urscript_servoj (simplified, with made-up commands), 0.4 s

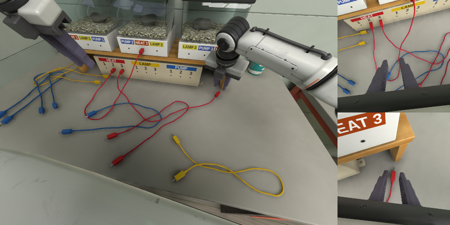R joints 87 12 -82 72 59 -93 80, 631 -80 66, 41 -17 -89, -38 -92 0, 29. L joints 100 79 -63 117 95 -104 38, 416 380 216, 38 0 -93, 0 -100 0, 30. Torso joints 386. Base. Head 16 51. Camera 143 22 413, 60 18 -78, 28 -96 0
right: servoj([1.5269, 0.2015, -1.4260, 1.2559, 1.0240, -1.6175, 1.4007])
right: rq_move(196)
left: servoj([1.7378, 1.3821, -1.1025, 2.0416, 1.6520, -1.8146, 0.6594])
left: rq_move(194)
set_torso([0.386])
set_base([0.000, 0.000, 0.0000])
set_head([0.2855, 0.8911])

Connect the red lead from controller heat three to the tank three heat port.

right: servoj([1.5255, 0.2047, -1.4602, 1.2559, 1.0307, -1.5861, 1.4228])
left: servoj([1.7366, 1.3819, -1.1033, 2.0413, 1.6516, -1.8131, 0.6592])
set_base([0.000, 0.000, 0.0004])
set_head([0.2849, 0.8900])
